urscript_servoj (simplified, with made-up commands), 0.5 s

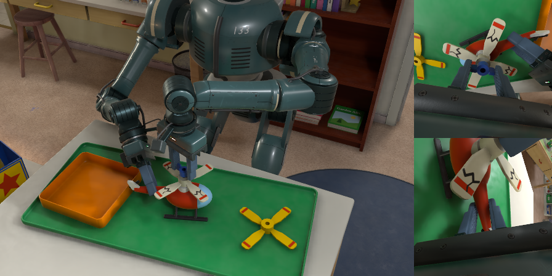R joints 45 17 -40 100 -132 71 -71, 549 10 59, 46 61 -64, 66 25 71, 23. L joints 100 21 -87 77 -82 97 38, 525 85 138, 0 -1 -100, -30 -95 1, 42. Torso joints 257. Base. Camera 1170 477 848, -69 -35 -64, -43 90 -3
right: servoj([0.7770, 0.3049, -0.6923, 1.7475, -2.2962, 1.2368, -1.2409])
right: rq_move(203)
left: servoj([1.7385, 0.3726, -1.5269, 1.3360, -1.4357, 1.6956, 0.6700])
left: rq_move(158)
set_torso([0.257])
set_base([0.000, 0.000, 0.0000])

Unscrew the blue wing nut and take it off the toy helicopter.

right: servoj([0.7769, 0.3039, -0.6918, 1.7454, -2.2965, 1.2385, -1.2369])
right: rq_move(214)
left: servoj([1.7697, 0.3715, -1.5743, 1.3379, -1.3970, 1.6715, 1.6341])
left: rq_move(165)
